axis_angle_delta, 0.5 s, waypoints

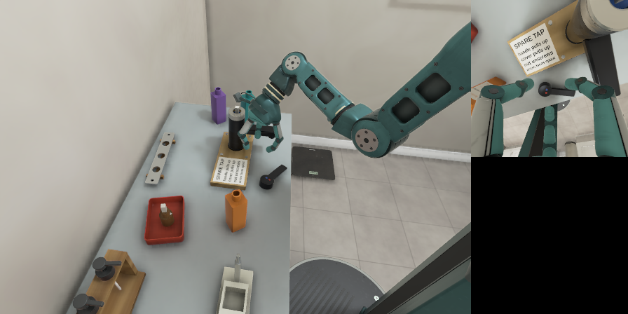R 469 29 138, 3 11 -99, -31 -94 -11, 60, tips 0 -38 152, 33 19 153, -33 19 152. Base. Camera 90 520 713, 48 -50 -72, -71 -70 1

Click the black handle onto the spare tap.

position: -6.2 1.5 -7.9; rotation: 0.14 -0.05 0.99 21.3; gripper: 6.0; thumb: 0.0 0.0 0.0; index: 0.0 0.0 0.0; middle: -0.1 0.0 0.0
